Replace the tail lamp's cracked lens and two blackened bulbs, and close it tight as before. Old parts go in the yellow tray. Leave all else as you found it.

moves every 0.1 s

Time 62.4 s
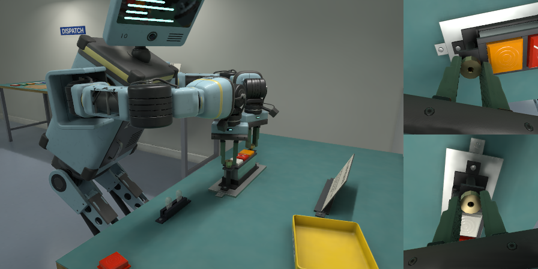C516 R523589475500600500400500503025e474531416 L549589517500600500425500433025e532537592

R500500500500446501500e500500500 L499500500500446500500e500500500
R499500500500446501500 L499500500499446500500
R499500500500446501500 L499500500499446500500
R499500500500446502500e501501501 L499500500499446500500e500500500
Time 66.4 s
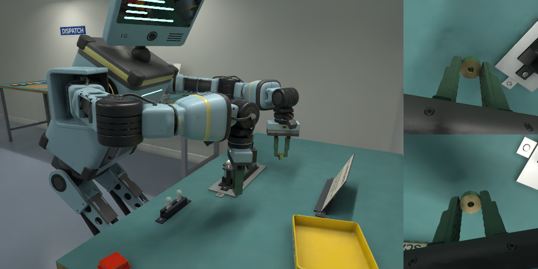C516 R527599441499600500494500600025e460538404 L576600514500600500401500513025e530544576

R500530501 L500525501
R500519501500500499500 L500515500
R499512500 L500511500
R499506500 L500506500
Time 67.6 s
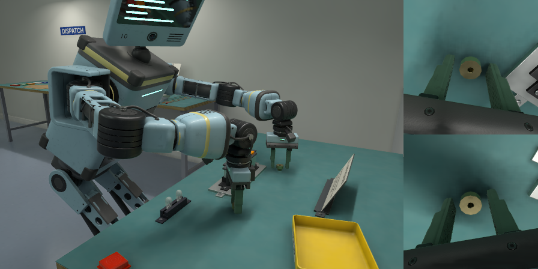C516 R527609441500600500494500600042e460543405 L576609515500600500401500513042e529549576

hold
L500494500e501493501
L500483500
L500469500
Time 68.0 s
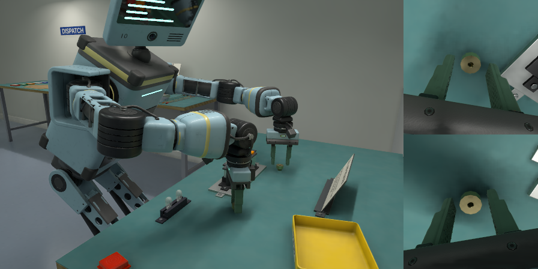C516 R527609441500600500494500600042e460543405 L576604515500600500401500513042e530546576

L499458500
L496457499500505500535
L491468496500514500500
L488481494500526500500
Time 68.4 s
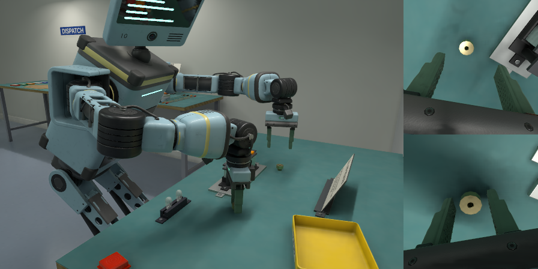C516 R527609441500600500494500600042e460543405 L574589514500600500403500523065e531539578

L486489493501540500500e500492501
L484495493501548500500e500495502
L482498492500550500500e501499501
L481500492500549501500e500501502
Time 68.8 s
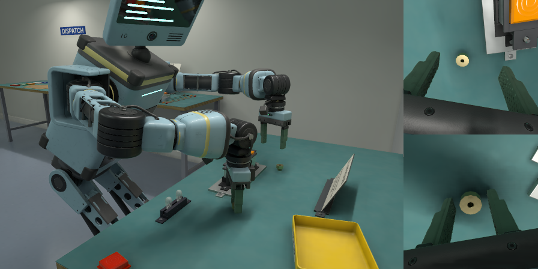C516 R527609441500600500494500600042e460543405 L566586510500600500446501584077e531537578

L481500491501549501500e499499500
L481501491501550500500e500498497
L481500491500550500500
L481500491500550500500
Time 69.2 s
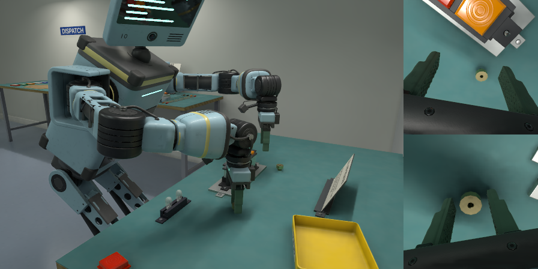C516 R527609441500600500494500600042e460543405 L557586506500600500519500598077e531536578

L481500491500550500500
L480501491501549501500e499499495
L480500491501549500500e499497495
L481500491500550500500e499498496
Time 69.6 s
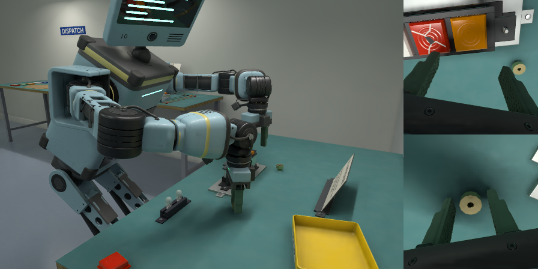C516 R527609441500600500494500600042e460543405 L549586502500600500582500558077e530536576

L482500492500550500500e499499495
L481500491501550500500e498500494
L480500491501550500500e498500493
L481500491500547500500e498501494
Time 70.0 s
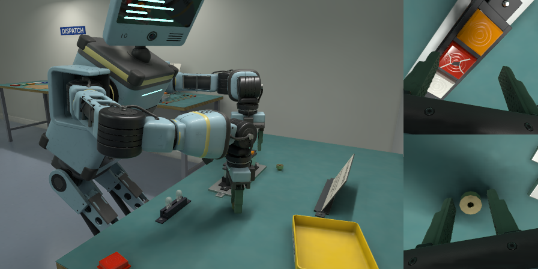C516 R527609441500600500494500600042e460543405 L540586498500600500599500485077e530536574

L484500492500543501500e498500494
L489501495500532500500
L494501498500515500500
hold
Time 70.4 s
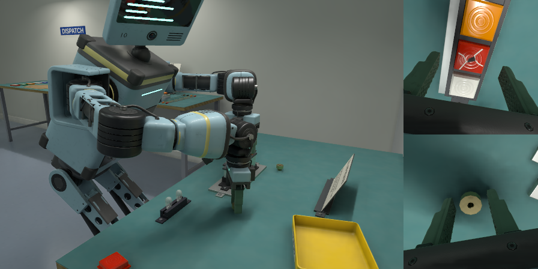C516 R527609441500600500494500600042e460543405 L536586496500600500586500449077e529536572

hold
hold
L501510500
L501519500
L501519500
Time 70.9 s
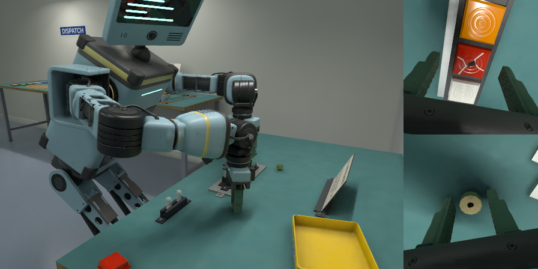C516 R527609441500600500494500600042e460543405 L536590496500600500586500450077e529539572

L500515500
L500508500
hold
hold
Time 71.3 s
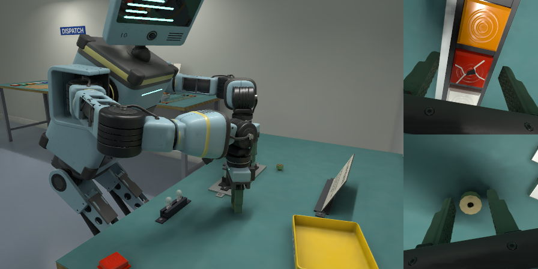C516 R527609441500600500494500600042e460543405 L536594496500600500587500450077e529541572

L500500500500500500476
hold
hold
hold
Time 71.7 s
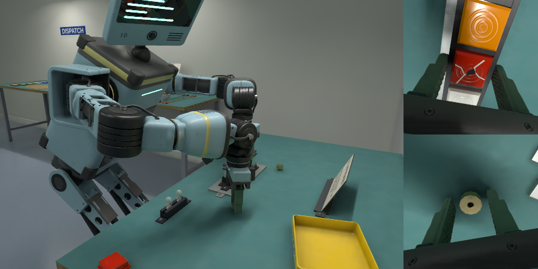C516 R527609441500600500494500600042e460543405 L536594496500600500587500450056e529541572

hold
L500500500500500500496
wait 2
R500488500 L500492500
R500473500 L500482501
R501458502 L502472506
